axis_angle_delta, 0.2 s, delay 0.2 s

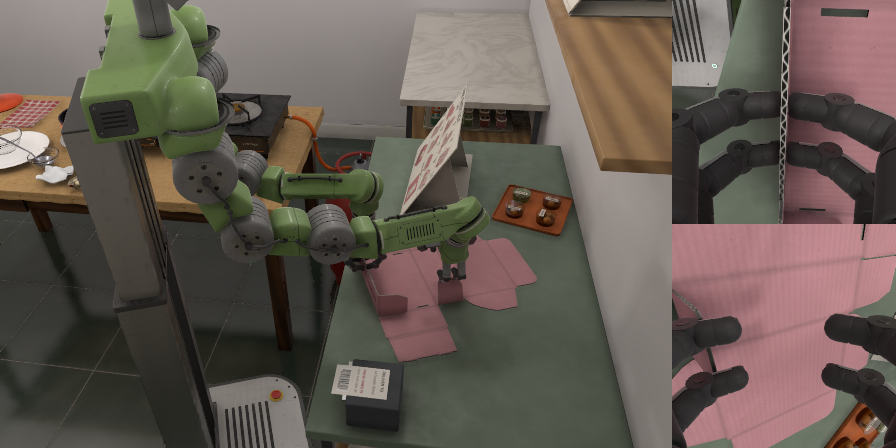R 610 -74 92, 1 47 -88, 1 88 47, 48, tips 18 -32 130, 18 32 130, -18 33 131, -18 -32 130. L 423 18 40, -3 -1 -100, 100 0 -3, 0, tips 18 7 130, 18 -6 131, -18 -6 131, -18 8 130. Base. Camera 138 -1150 1098, 15 78 -61, 98 -21 -4

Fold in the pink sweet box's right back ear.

right position: -3.6 -10.1 2.2; rotation: 1.00 0.03 0.06 10.1; gripper: 4.8; thumb: 0.0 0.0 0.0; index: 0.0 0.1 0.0; middle: 0.0 -0.1 -0.1; ring: 0.0 0.0 0.0
left position: -0.1 -0.1 -0.4; rotation: 0.81 0.42 -0.40 0.4; gripper: 0.0; thumb: 0.0 -1.3 -1.0; index: 0.0 2.3 -1.7; middle: 0.0 2.4 -1.8; ring: 0.0 -2.6 -2.3
base: 0.0 0.0 0.0
